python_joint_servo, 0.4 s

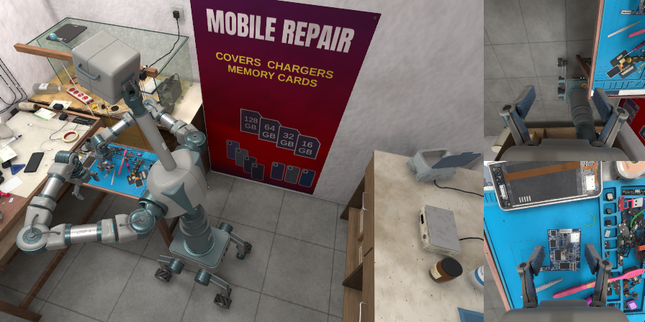R joints 109 25 -110 86 -96 66 -117, 626 -103 739, 25 1 -97, 1 -100 0, 71. L joints 123 43 -88 117 -69 97 -104, 427 149 944, 0 0 -100, 0 -100 0, 96. Torso joints 192. Base. Camera -478 563 2044, 22 -59 -78, -93 -36 1
right.servo_j([1.895, 0.436, -1.924, 1.508, -1.677, 1.146, -2.039])
right.gripper.move(0.071)
left.servo_j([2.151, 0.752, -1.543, 2.044, -1.203, 1.693, -1.823])
left.gripper.move(0.096)
torso.move(0.192)
base.move(0.000, 0.000, 0.000)

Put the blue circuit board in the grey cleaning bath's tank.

right.servo_j([1.880, 0.434, -1.929, 1.502, -1.689, 1.133, -2.036])
